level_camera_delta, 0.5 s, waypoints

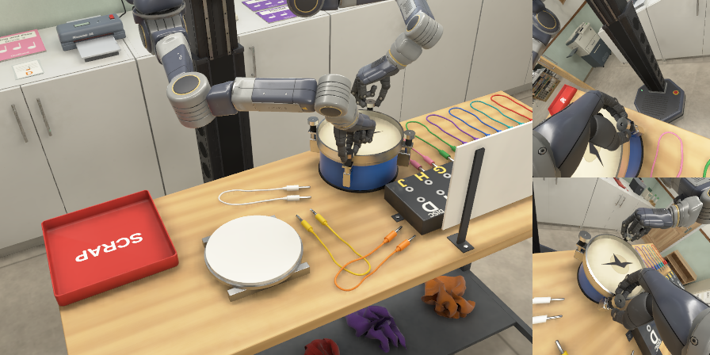R 147 732 1053, 0 100 -1, 53 1 85, 26, tips 15 27 124, 24 68 125, 7 68 125, -10 42 56, -22 42 51. L 235 732 1285, 0 100 0, 97 0 -25, 20, tips 15 -30 124, 24 -65 125, 6 -66 126, -10 -41 64, -21 -39 58. Base. Camera 866, -4 60 80, 100 6 0

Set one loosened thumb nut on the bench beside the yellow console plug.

R499500502500604499504t500498500i500501500m500501500r500497506l501498505 L499499500501395500484t501491497i499505499m500507497r500500495l501499496
